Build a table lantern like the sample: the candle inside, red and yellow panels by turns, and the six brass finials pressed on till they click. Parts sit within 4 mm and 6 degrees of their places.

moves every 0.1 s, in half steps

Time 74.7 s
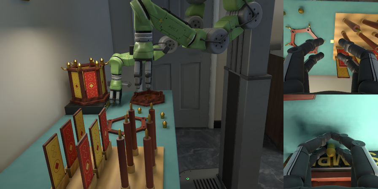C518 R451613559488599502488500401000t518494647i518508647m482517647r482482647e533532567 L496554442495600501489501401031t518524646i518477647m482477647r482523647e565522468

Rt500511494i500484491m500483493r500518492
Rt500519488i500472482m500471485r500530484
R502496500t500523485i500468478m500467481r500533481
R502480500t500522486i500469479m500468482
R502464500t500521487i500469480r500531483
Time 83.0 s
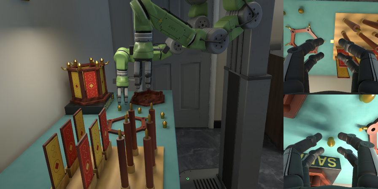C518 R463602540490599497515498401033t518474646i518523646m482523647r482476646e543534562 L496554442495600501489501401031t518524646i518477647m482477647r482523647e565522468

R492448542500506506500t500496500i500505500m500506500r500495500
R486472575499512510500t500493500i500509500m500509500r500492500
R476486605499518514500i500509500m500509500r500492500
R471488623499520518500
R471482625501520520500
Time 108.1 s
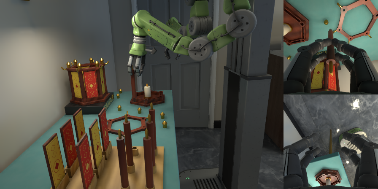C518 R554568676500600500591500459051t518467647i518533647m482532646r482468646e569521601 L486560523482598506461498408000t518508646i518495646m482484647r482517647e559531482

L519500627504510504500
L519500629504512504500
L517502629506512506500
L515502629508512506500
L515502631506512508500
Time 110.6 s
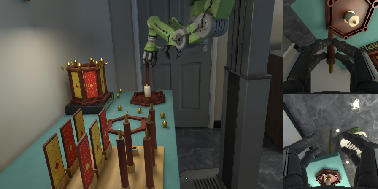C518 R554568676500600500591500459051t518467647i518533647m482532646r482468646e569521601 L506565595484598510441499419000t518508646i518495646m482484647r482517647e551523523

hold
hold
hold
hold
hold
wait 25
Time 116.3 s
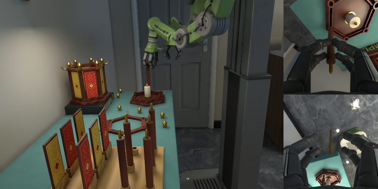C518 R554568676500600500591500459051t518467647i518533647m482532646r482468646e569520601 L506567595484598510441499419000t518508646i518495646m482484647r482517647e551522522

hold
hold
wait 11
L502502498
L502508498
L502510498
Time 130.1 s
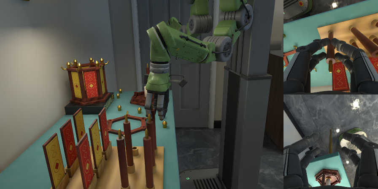C518 R554568675500600500591500459051t518467647i518533647m482532646r482468646e569520601 L505576420492600503464500407000t518507647i518492647m482482647r482518647e569530466

Lt500498499i500503499m500505499r500496499
Lt500492495i500512493m500515494r500486495
L502498498t500491494i500515492m500517493r500484494
L502490498t500498499i500504498m500506498r500495499
L502480498i500502499m500504499
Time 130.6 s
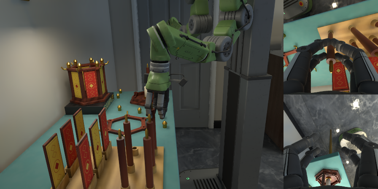C518 R554568675500600500591500459051t518467647i518533647m482532646r482468646e569520601 L506575420492600503464500407000t518506646i518494646m482484646r482517647e569530466

L500464500t500499500
L502452500r500495498
L502456500m500505498
L502470498t500498499
L502486498
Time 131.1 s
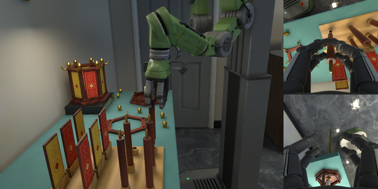C518 R554568675500600500591500459051t518467647i518533647m482532646r482468646e569520601 L506565420492600503464500407000t518506646i518493646m482484647r482517647e568526465

hold
hold
L500490500500502500500
L498482506500504500500
L489476523500508500500
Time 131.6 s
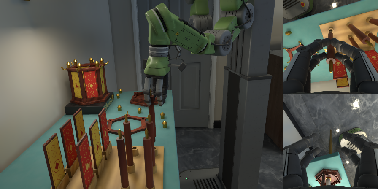C518 R554568675500600500591500459051t518467647i518533647m482532646r482468646e569520601 L505563421492600503462500407000t518506646i518493646m482484646r482517647e567524465

L478478543500514500500
L466486566500522500500
L457498588500528498500
L452504606500534498500
L454508618500538498500
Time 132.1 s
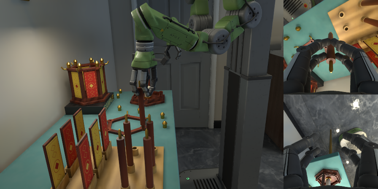C518 R554568675500600500591500459051t518467647i518533647m482532646r482468646e569520601 L495561443494600504442500419000t518506646i518493646m482484646r482517647e566523468

L463508626500540500500
L473506631500542500500
L487500633498544500500
L497496634498546498500
L505494634498546498500
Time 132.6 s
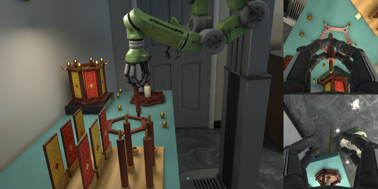C518 R554568676500600500591500459051t518467647i518533647m482532646r482468646e569520601 L490562477498600502415499447000t518506646i518493646m482484646r482517647e565523473

Re500502500 L511496635500544498500e497488520
L519496633500544500500
L527496632502544500500
L535496630504544502500
L541494626506544502500
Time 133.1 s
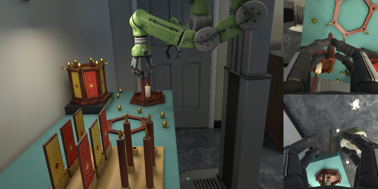C518 R554568676500600500591500459051t518467647i518533647m482532646r482468646e569521601 L496561512498600502401499484000t518506646i518493646m482484646r482517647e563521479

L545494625508544500500
L549494625508544500500
L550496623508542500500
L549498625508542500500
L547496627506544498500
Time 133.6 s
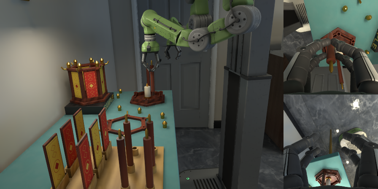C518 R554568676500600500591500459051t518467647i518533647m482532646r482468646e569521601 L508561545500600507403498522000t518506646i518493646m482484646r482517647e561522488

L543494626506544498500
L540494622506542498500
L538496614504538498500
L533502600504534500500
L526512579504526500500
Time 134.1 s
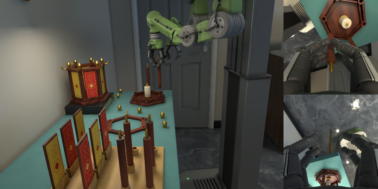C518 R554568676500600500591500459051t518467647i518533647m482532646r482468646e569521601 L517561574504600508416499554000t518506646i518493646m482484646r482517647e556519505

L515522551504518500500
L509526526504510500500
L504520508
L502508500
hold
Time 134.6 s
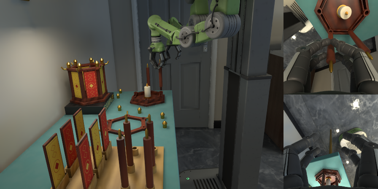C518 R554568675500600500591500459051t518467647i518533647m482532646r482468646e569521601 L519566580504600509419498559000t518506646i518493646m482484646r482517647e555520510

L500500498
L500500498500500500500
hold
L502498498
hold
L502504498
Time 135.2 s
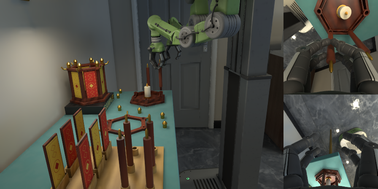C518 R554568676500600500591500459051t518467647i518533647m482532646r482468646e569521601 L519566580505600509419498559000t518506646i518493646m482484646r482517647e555520510

L500510498
L500514498
L502514498
L502516498
L502520498
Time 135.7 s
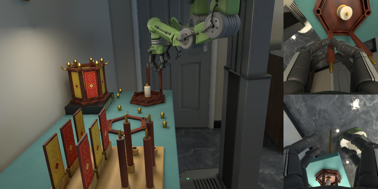C518 R554568676500600500591500459051t518467647i518533647m482532646r482468646e569521601 L519570580505600509419499559000t518506646i518493646m482484646r482517647e555522509

L502522498
L502520498
L502512496
hold
L502498498
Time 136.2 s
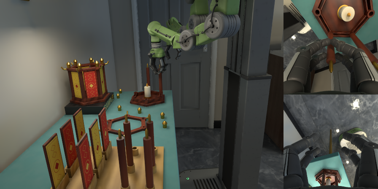C518 R554568676500600500591500459051t518467647i518533647m482532646r482468646e569521601 L519574580505600509419498559000t518506646i518493646m482484646r482517647e555524509

hold
hold
Lt500503500i500498500m500502499r500498499
Lt500511501i500490501m500496500r500502500
Lt500516501i500484501m500493500r500506500
Lt500514500m500493500r500506500
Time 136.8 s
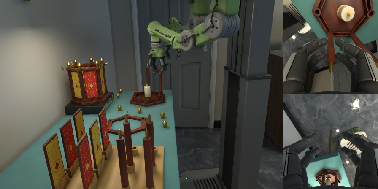C518 R554568676500600500591500459051t518467647i518533647m482532646r482468646e569521601 L519574580505600509419498559020t518518647i518483647m482480646r482520647e555524509

hold
Lr500502500
hold
L502496498
L502482498
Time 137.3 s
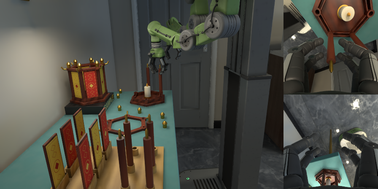C518 R554568676500600500591500459051t518467647i518533647m482532646r482468646e569521601 L519573580505600509419498559031t518524646i518477647m482476647r482524647e555524509

L502464498
L502440498
L502422494
L495426482500496500500
L488446461500488500500
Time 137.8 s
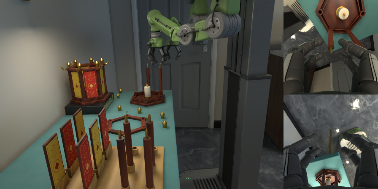C518 R554568676500600500591500459051t518467647i518533647m482532646r482468646e569521601 L518558578504599509418498557031t518524646i518477647m482476647r482524647e555517509

L476474429500476500500
L465494400500466498500
L458506380500460498500
L457510374498458498500
L459510374498456500500
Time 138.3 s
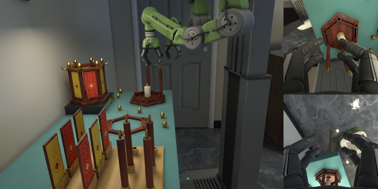C518 R554568675500600500591500459051t518467647i518533647m482532646r482468646e569521601 L508557551502599511404499529031t518524646i518477647m482476647r482524647e557520494

L459506376498456500500
L461502376498458500500
L461498374496458500500
L459498372496458500500
L457498374494458500500
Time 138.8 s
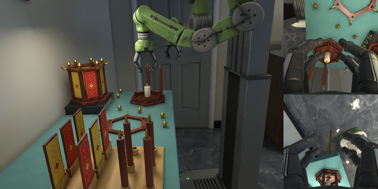C518 R554568676500600500591500459051t518467647i518533647m482532646r482468646e569521601 L497557519498599511400499491031t518524646i518477647m482476647r482524647e562522481

L459500372494458498500
L463500370494456498500
L469502370494456500500
L473502368496456500500
L481502367498456500500
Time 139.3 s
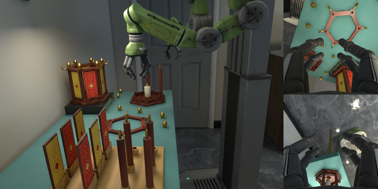C518 R554568676500600500591500459051t518467647i518533647m482532646r482468646e569521601 L488557486496600507411500454031t518524646i518477647m482476647r482524647e562521475

L487500365500456502500
L493502363502456502500
L497504364504456504500
L501506364502456504500
L501506364502456504500
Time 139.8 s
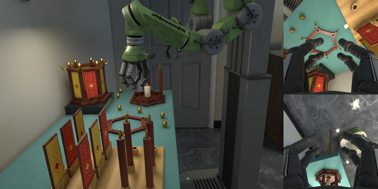C518 R554568675500600500591500459051t518467647i518533647m482532646r482468646e569521601 L487557452491599508435500424031t518524646i518477647m482476647r482524647e561523469

L501504364502454504500
L499502364502454506500
L499498364502456504500
L497496366500458504500
L497498370500458504500
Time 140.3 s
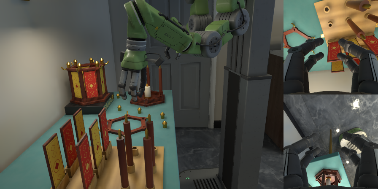C518 R554568675500600500591500459051t518467647i518533647m482532646r482468646e569521601 L486557418485599506469501405031t518524646i518477647m482476647r482524647e554524457

L497504376498460504500
L499518402498468502500
L500530434498480502500
L500526468498490502500
L501512488
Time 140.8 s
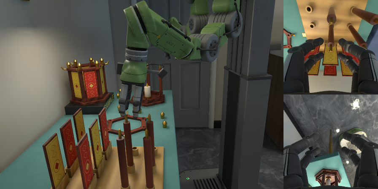C518 R554568675500600500591500459051t518467647i518533647m482532646r482468646e569521601 L485562400483598502489500401031t518524646i518477647m482476647r482524647e549526447

hold
hold
L502500500500500500500
hold
L502502498
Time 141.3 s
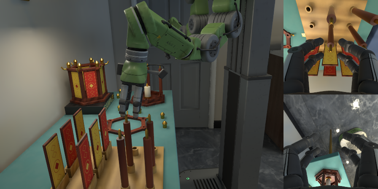C518 R554568675500600500591500459051t518467647i518533647m482532646r482468646e569521601 L485562400483598502489500401031t518524646i518477647m482476647r482524647e550526447

L504512498
L508526498
L508544500
L504554500
L502552500
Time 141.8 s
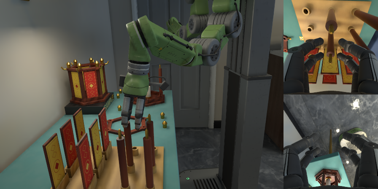C518 R554568675500600500591500459051t518467647i518533647m482532646r482468646e569521601 L486572400483598502489500401031t518524646i518477647m482476647r482524647e551530449

L502540498
L502522498
hold
hold
Lt500498500i500504499m500503500r500497500
Lt500496500i500506499m500505500r500495500
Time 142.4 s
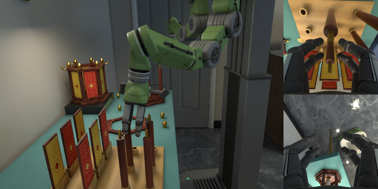C518 R554568675500600500591500459051t518467647i518533647m482532646r482468646e569521601 L486576399483598502489500401030t518523646i518477647m482477647r482523647e552532449

Lt500496500i500506500
Lt500496500i500505500m500505500r500495500
Lt500496500i500504500m500505500r500495500
Lt500496500i500505500m500505500r500495500
Lt500496500i500505500m500501500r500498500
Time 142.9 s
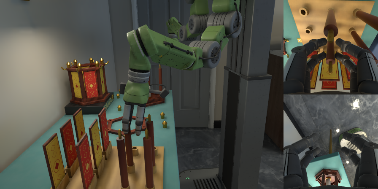C518 R554568675500600500591500459051t518467647i518533647m482532646r482468646e569521601 L486576399483598502489500401016t518517646i518485646m482483647r482517647e552532449

Lt500496500i500505500r500500499
Lt500496500i500505500m500500499r500500499
Lt500496500i500505500
Lt500496500i500505500
Lt500496500i500505500r500500501
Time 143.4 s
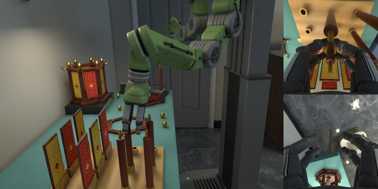C518 R554568675500600500591500459051t518467647i518533647m482532646r482468646e569521601 L486576399483598502489500401003t518511646i518492647m482482646r482518646e552532449

Lt500496500i500504500r500500501
Lt500496500m500500501r500500501
Lt500496500m500499500r500500499
Lt500496498i500509496m500507498r500491497
Li500508497m500507498
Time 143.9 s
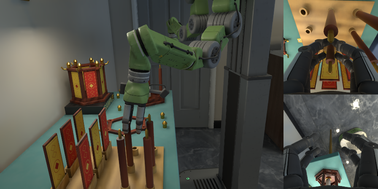C518 R554568675500600500591500459051t518467647i518533647m482532646r482468646e569521601 L486576399483598502489500401000t518507647i518495647m482483646r482516646e552532449

Lt500497498
hold
hold
hold
Li500506497
hold
Lt500497498
Li500505497
hold
Lt500497499i500505498
hold
Li500505498
hold
hold
hold
Lt500498499
Li500504498
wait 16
L502498500
L502490500
L502478500
L504462500
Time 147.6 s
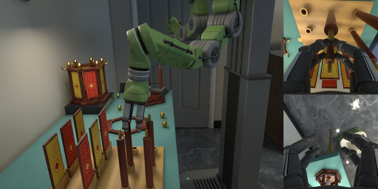C518 R554568675500600500591500459051t518467647i518533647m482532646r482468646e569521601 L486575400483598502489500401000t518509646i518496646m482482647r482516646e552531449

L504452500
L502458498
L502470498
L502484500
hold
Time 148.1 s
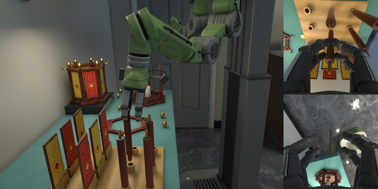C518 R554568675500600500591500459051t518467647i518533647m482532646r482468646e569521601 L486566399483598502489500401000t518509646i518496646m482482647r482516646e551528448

hold
hold
hold
hold
Li500503498
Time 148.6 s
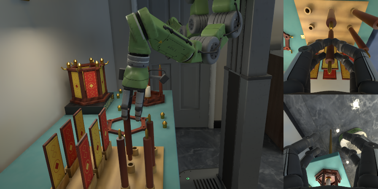C518 R554568675500600500591500459051t518467647i518533647m482532646r482468646e569521601 L486566400483598502489500401000t518508646i518495646m482482647r482516646e551528448

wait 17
Li500504498
hold
hold
hold
hold
hold
hold
hold
hold
hold
hold
hold
hold
hold
hold
hold
L502490502
L502482506
L499476522500502500500
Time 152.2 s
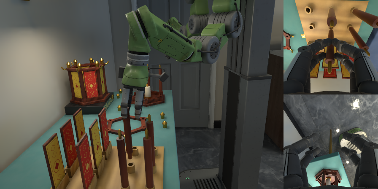C518 R554568675500600500591500459051t518467647i518533647m482532646r482468646e569521601 L486564400483598502489500401000t518508646i518495646m482482647r482516646e550527448

L498476542500506500500
L494486568500510498500
L491496590500512498500
L490504610500514498500
L490506622502514498500
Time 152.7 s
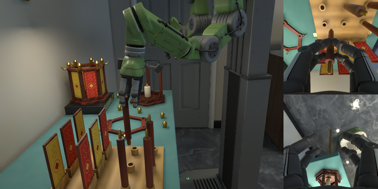C518 R554568675500600500591500459051t518467647i518533647m482532646r482468646e569521601 L484562419484599503481499402000t518508646i518495646m482482647r482516646e553529457

L493506626502516496500
L495502628500516496500
L497496628500516498500
L497494628502516498500
L499494626502516498500
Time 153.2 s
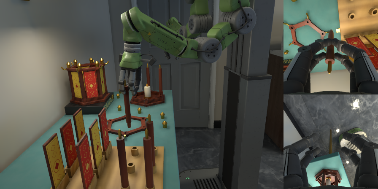C518 R554568675500600500591500459051t518467647i518533647m482532646r482468646e569521601 L482562453487599504467500405000t518508646i518495646m482482647r482516646e558530468

Re500502500 L501496626502518498500e509492526
L501498626502516498500e507490524
L499502626502516498500e497496524
L499502628502516500500e491506524
L501500628504516502500e487506525
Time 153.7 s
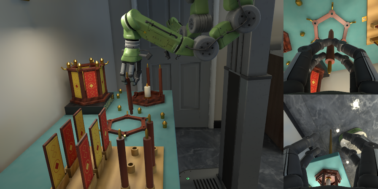C518 R554568676500600500591500459051t518467647i518533647m482532646r482468646e569521601 L482562486489599505454500411000t518508646i518495646m482482647r482516646e559530475

L501498626504516502500e486500529
L501496626504516502500e480498533
L501494626504516502500
L503496626506516502500
L503496626506516502500
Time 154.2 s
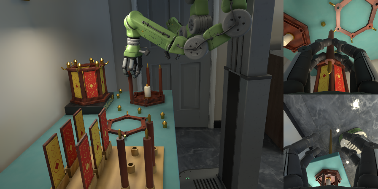C518 R554568676500600500591500459051t518467647i518533647m482532646r482468646e569521601 L482562519489599509442500419000t518508646i518495646m482482647r482516646e553530484

L503500626504516502500
L503500628504516502500
L503500628504516502500
L503496626504516502500
L503494626504516502500
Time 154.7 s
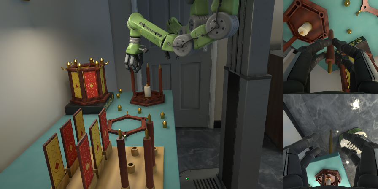C518 R554568676500600500591500459051t518467647i518533647m482532646r482468646e569521601 L483562553489599511431501428000t518508646i518495646m482482647r482516646e545527499

L502492622504514502500
L502492614504514502500
L501498596504512502500
L500508576504510500500
L499518548502506500500
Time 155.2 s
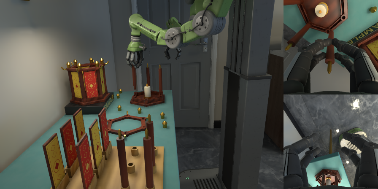C518 R554568676500600500591500459051t518467647i518533647m482532646r482468646e569521601 L483562581490599514423501436000t518508646i518495646m482482647r482516646e539520516

L499522526
L499516510
L500506500
hold
hold
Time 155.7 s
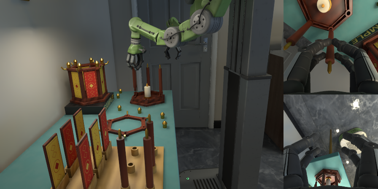C518 R554568676500600500591500459051t518467647i518533647m482532646r482468646e569521601 L483566584490599514422501437000t518508646i518495646m482482647r482516646e538520518

hold
hold
hold
hold
hold
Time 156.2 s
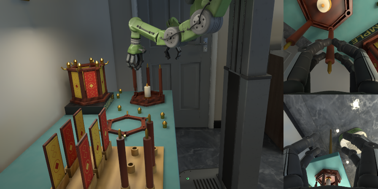C518 R554568676500600500591500459051t518467647i518533647m482532646r482468646e569521601 L483566584490598514422501437000t518508646i518495646m482482647r482516646e538520518

L502496496
hold
hold
hold
hold
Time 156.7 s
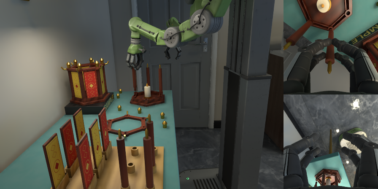C518 R554568676500600500591500459051t518467647i518533647m482532646r482468646e569521601 L483566584490598514422501437000t518508646i518495646m482482647r482516646e538520518

hold
hold
hold
hold
hold
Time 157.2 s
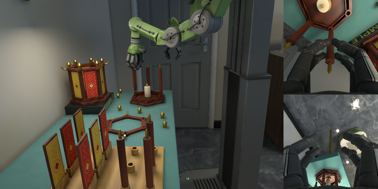C518 R554568676500600500591500459051t518467647i518533647m482532646r482468646e569521601 L483566584490598514422501437000t518508646i518495646m482482647r482516646e538520518

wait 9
Lt500499498
hold
Lt500499499
Li500503499
Lt500498500
hold
hold
hold
Lt500498499
hold
hold
Lt500498499
hold
hold
Li500504498
L502500498
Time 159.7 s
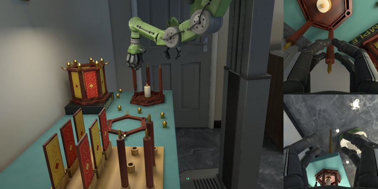C518 R554568676500600500591500459051t518467647i518533647m482532646r482468646e569521601 L483566584490598514422501437000t518509645i518496646m482482647r482516646e538520518

L504504500
L506508502i500504499
L506506500
L504502500
L502500498
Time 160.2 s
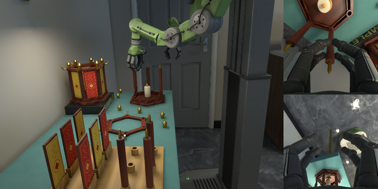C518 R554568676500600500591500459051t518467647i518533647m482532646r482468646e569521601 L483568585490598514422501437000t518509646i518496646m482482647r482516646e539520518

hold
hold
hold
hold
hold
